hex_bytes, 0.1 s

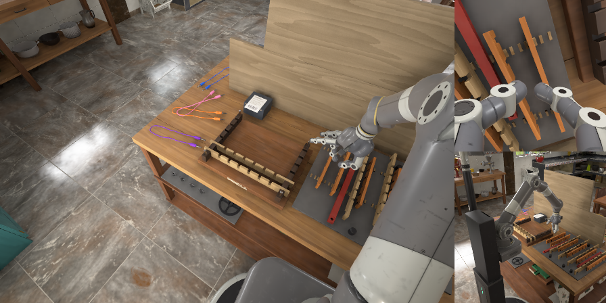R 443 730 492, -4 100 6, -55 -7 83, 8, tips 0 -16 176, 30 124 157, 0 15 178, -30 124 157. Base. Camera 872, 0 81 59, 100 0 0

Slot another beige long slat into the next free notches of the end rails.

7457407F17FF81571CF2D800800800800800800800800800800800800800800800
